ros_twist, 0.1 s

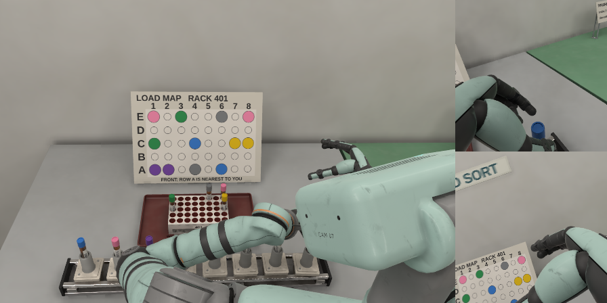R 412 46 392, 30 88 -37, 95 -26 16, 81, tips 13 -10 103, 18 89 104, 3 90 105. L 400 17 173, 4 -63 -78, -100 -7 0, 22, tips 12 -15 105, 13 -64 105, 5 -37 62. Camera -219 153 883, 78 10 -62, 17 -98 5

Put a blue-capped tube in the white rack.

right_twist: {linear: {x: 0.000, y: 0.000, z: 0.000}, angular: {x: 0.00, y: 0.00, z: 0.00}}
right_gripper: {position: 0.081}
right_thumb: {thumb_x: 0.000, thumb_y: 0.000, thumb_z: 0.000}
right_index: {index_x: 0.000, index_y: 0.000, index_z: 0.000}
right_middle: {middle_x: 0.000, middle_y: 0.000, middle_z: 0.000}
left_twist: {linear: {x: 0.024, y: 0.001, z: -0.076}, angular: {x: 0.00, y: 0.00, z: 0.00}}
left_gripper: {position: 0.019}
left_thumb: {thumb_x: -0.001, thumb_y: -0.042, thumb_z: 0.000}
left_index: {index_x: 0.000, index_y: 0.028, index_z: 0.000}
left_middle: {middle_x: 0.000, middle_y: 0.000, middle_z: 0.000}
